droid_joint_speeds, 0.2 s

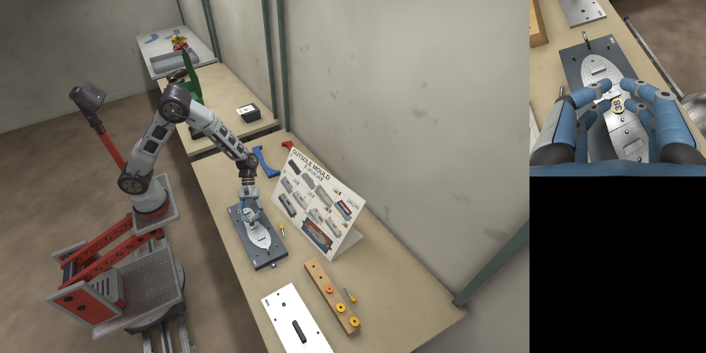R joints 21 37 115 -63 55 -128, 679 -341 87, -31 -65 -69, -91 40 4, 10, tips 18 -15 144, 18 11 144, -18 17 147, -18 -18 147. Torso joints 378. Base. Camera 529 -1063 1035, 23 68 -69, 90 -42 -11

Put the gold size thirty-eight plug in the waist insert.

[0.09, -0.06, 0.04, 0.12, -0.23, -0.14, 1.00, 0.000, 0.098, -0.040, 0.000, -0.134, -0.066, 0.000, -0.125, -0.067, 0.000, 0.126, -0.068, 0.000, 0.000, 0.000, 0.00]
